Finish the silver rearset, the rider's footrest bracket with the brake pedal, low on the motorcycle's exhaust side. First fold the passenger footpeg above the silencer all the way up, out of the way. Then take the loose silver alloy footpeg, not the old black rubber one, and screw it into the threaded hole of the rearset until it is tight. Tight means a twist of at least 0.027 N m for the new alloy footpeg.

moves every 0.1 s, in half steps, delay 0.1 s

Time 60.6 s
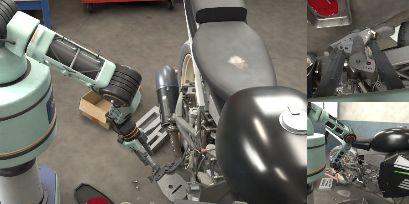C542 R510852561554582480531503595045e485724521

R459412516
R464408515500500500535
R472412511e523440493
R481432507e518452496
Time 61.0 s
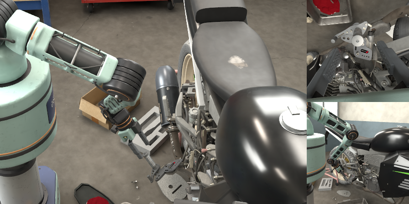C542 R504838563554582480531503595080e488716519

R488456503e512468499
Re506484499
R498492500
hold
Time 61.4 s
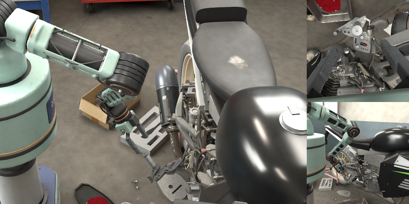C542 R503834563554582480532503595080e490712519

hold
hold
hold
hold
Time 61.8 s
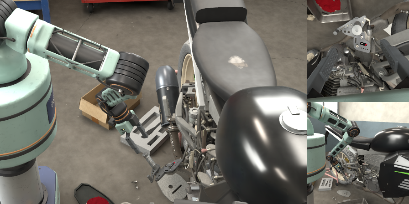C542 R503834563554582480532503595080e490712519

hold
hold
hold
